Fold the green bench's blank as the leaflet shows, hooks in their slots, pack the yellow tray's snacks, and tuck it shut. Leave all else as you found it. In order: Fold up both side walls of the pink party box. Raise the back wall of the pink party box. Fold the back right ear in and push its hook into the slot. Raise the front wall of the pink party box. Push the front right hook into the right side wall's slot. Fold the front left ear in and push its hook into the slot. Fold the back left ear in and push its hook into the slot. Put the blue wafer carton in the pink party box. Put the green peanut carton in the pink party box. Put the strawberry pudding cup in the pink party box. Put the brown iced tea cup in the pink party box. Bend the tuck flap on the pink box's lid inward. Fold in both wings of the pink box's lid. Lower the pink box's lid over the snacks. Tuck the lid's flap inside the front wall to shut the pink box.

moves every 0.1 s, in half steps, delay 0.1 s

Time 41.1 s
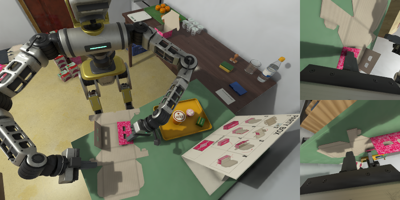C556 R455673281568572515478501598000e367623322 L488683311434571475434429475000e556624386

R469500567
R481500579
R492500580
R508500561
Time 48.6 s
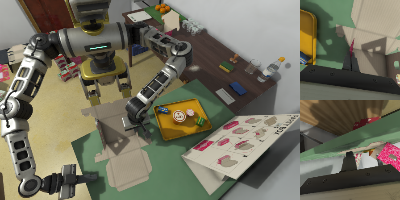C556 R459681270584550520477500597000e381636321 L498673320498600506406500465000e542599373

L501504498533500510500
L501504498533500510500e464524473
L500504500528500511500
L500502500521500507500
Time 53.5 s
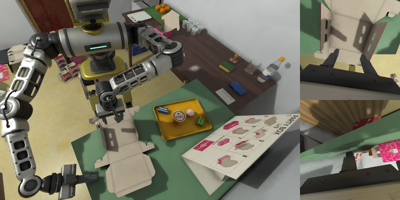C556 R459681270584550520477500597000e381636321 L470668329501600498406500465066e530596366

L496574498502500501514e488534488
L499558497
L498536499
L500524500
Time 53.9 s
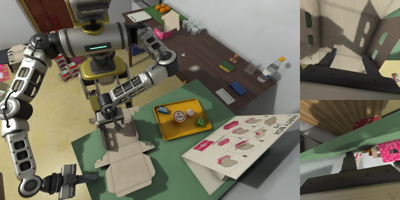C556 R459681270584550520477500597000e381636321 L468682329500600501406500465080e527603363

L500520500
L500514500
hold
hold
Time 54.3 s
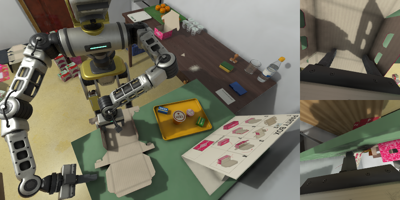C556 R459681270584550520477500597000e381636321 L468686329500600500406500465081e527605362

R518508508
R537514519
R549512522500498500500
R550506521500496500500
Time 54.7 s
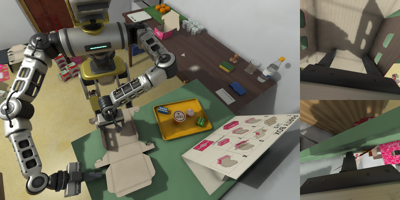C556 R463682272584550520477500597000e381637321 L468686329500600500406500465081e527605362

R547500517500494500500
R539496516502494501500
R521482516500490500500
R504468520500484500500
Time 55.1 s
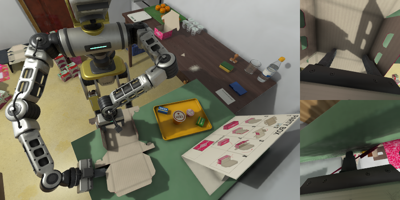C556 R473682276583550524472500596000e387638321 L468686329500600500406500465080e527605362

R495456531500476500500e500472491
R493450539500470500540
R494454543501466498500
R494462541500466500500
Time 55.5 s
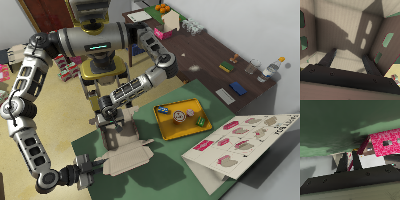C556 R472672283577550539455500589031e387633319 L468686329500600500407500464081e527605362

R494476532502470501500
R494494524502478501500
R490518513500488500500
R482534505
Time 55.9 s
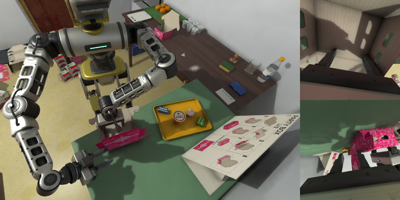C556 R471668289569550552439500580040e392630319 L468686329500600500407500464081e527605362

R474534499
R471526500
R476514513500496500500
R483506527500492500500
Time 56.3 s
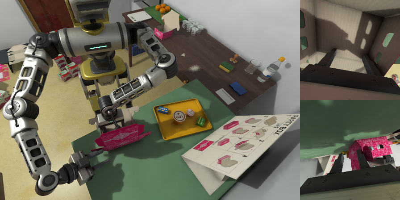C556 R465675291568550554438500578040e389633320 L468686329500600500406500465081e527605362

R488506532502486501500
R490506533502484501500
R495508531500486500500e494498499
R496508523e487498500
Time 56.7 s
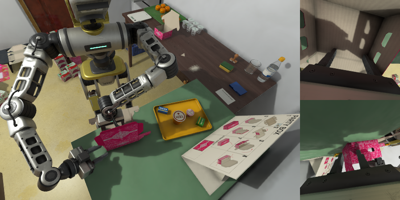C556 R463676298562550560430500572040e385634320 L468686329500600500406500465081e527605362

R497506512e492500499
hold
hold
hold
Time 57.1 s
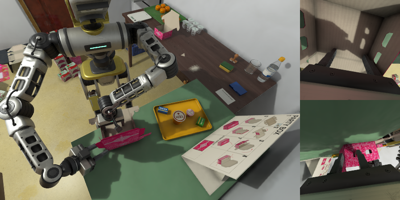C556 R462677300561550561429500571040e383634320 L468686329500600500406500465081e527605362

hold
R503500499500498500500
hold
R501502498
hold
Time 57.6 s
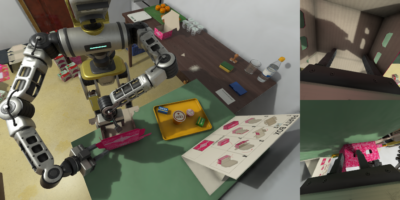C556 R462677300560550562428500570040e384634320 L468686329500600500406500465081e527605362

hold
R500500500
R500500500500502500500
R502502505500508500500
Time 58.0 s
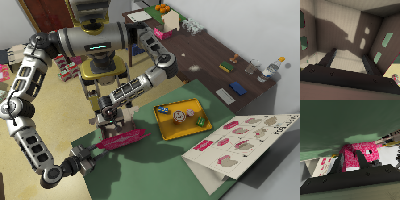C556 R462677300561550562429500570040e384634320 L468686329500600500406500465081e527605362

R502506510502516501500
R504506511502520501500
R507506508501518498500
R509502504501512498500
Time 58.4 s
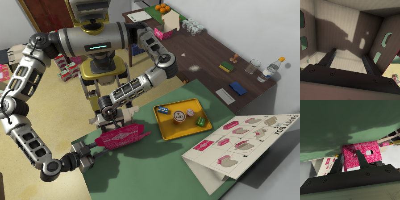C556 R463678302567550554437500578040e377635322 L468686329500600500406500465081e527605362

R509500504500506500500
R512498503
R514496504
R510496502500500500500
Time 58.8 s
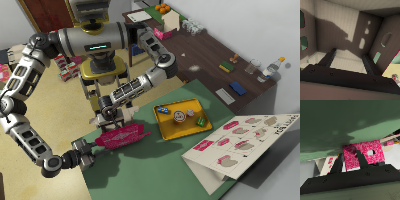C556 R465678302570550551441500581040e374635322 L468686329500600500406500465081e527605362

hold
hold
R500500500
R495502496
R490502493501492498500
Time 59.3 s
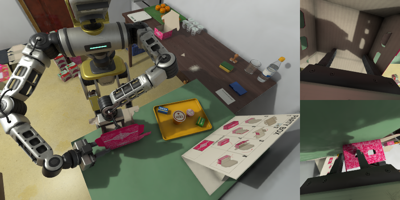C556 R465678302570550551441500581040e375635322 L468686329500600500406500465081e527605362

R487500490500484500500
R490498489500482500500
R493498490500484500500
R499498493500490500500
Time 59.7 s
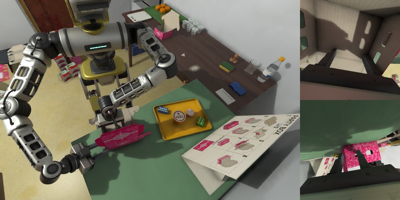C556 R462678301564550558433500574040e379635321 L468686329500600500406500465081e527605362

hold
hold
hold
R482498496500512500500
R468494494500524500460
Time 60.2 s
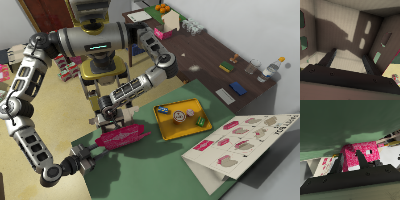C556 R462677300562550560431500572040e382635321 L468686329500600500406500465081e527605362

R463494505500526500500
R469496525502524501500
R470502552502526501500e404488538
R466502575500528500500e394482550
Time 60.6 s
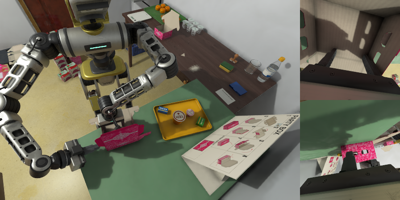C556 R455676302572550548445500583000e365634325 L468686329500600500406500465080e527605362

R464504589500528500500e395480562
R466504594501530498500e406476567
R471508597501532498500
R477510595500532500500
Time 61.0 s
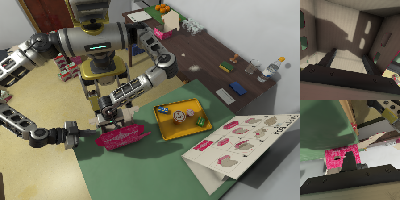C556 R448677320581551530465500594000e343630338 L468686329500600500406500465080e527605362

R487512582500526500500
R494512566500522500500
R499514556500522500500
R500510544501516498500
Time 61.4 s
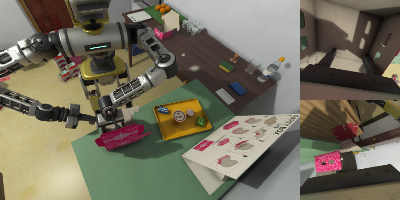C556 R444680338585551512486500599000e332625349 L468686329500600500406500465080e527605362

R499506526501508498500
R500506513500504500500
R501506512502504501500
R501506512502504501500
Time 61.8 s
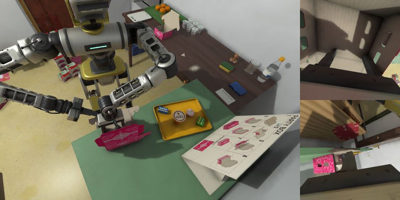C556 R444682345586550505494500600000e331624350 L468686329500600500406500465080e527605362

R501506512500504500500
R503504512500504500500
R503504512500504500500e495522515
R501506512500504500500e491528524
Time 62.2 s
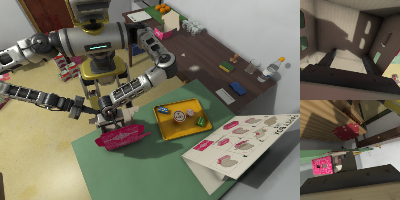C556 R444682348587550502498500600000e331626352 L468686329500600500406500465080e527605362

R503516508500504500500e495538526
R514538504500504500500e506558520
R524552500500504500500e517572516
R527544493500504500500e522568514
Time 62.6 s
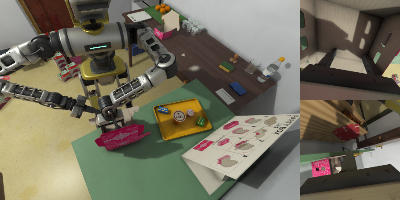C556 R446687350587550500500500600000e330635356 L468686329500600500406500465080e527605362

R527530484500506500500
R527514479500508500500
R522496481499506502500
R510474487
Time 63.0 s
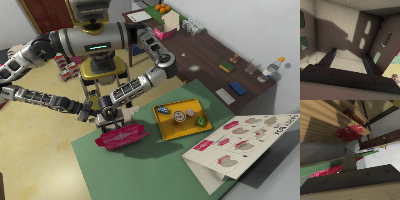C556 R452693347587550496505500600000e335648359 L468686329500600500406500465080e527605362

R502454490500500500500e495498506
R499444484500496500500e494490499
R495442478500490500540e494476484
R492446470500486500500e495462472
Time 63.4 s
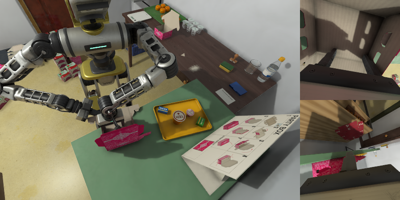C556 R453685344586550496505500600000e335649360 L468686329500600500406500465080e527605362

R489456466500486500500
R482476461501490498500
R482492461
R493498462
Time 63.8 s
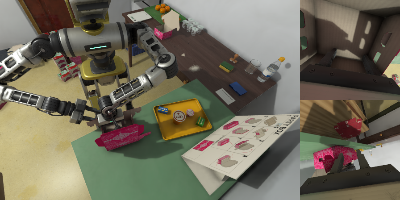C556 R450676337586550504495500600040e333641355 L468686329500600500406500465080e527605362

R506502463500506500500
R515506463500514500500
R518508466500518500500
R515508472500514500500
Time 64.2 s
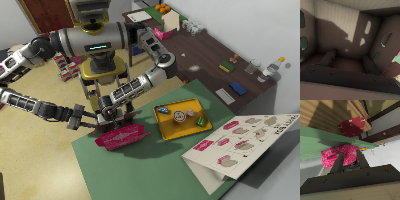C556 R450676329587550500500500600040e335642353 L468686329500600500406500465080e527605362

R511508481
R506506492
R502502496500502500500
hold
